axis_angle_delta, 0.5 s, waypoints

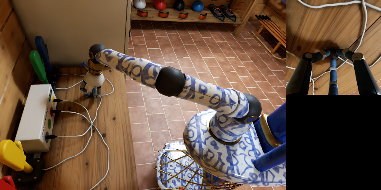R 696 -124 884, 17 7 -98, -92 -33 -19, 22, tips 0 -19 147, 17 10 147, -16 9 146. Base. Camera 486 431 1608, -5 -63 -77, -99 -8 13

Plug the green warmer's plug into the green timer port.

position: 0.4 0.2 -0.9; rotation: 0.40 -0.91 -0.14 2.4; gripper: 2.2; thumb: 0.0 0.0 0.1; index: 0.0 0.0 0.0; middle: 0.0 0.0 0.0
base: 0.0 0.0 0.0
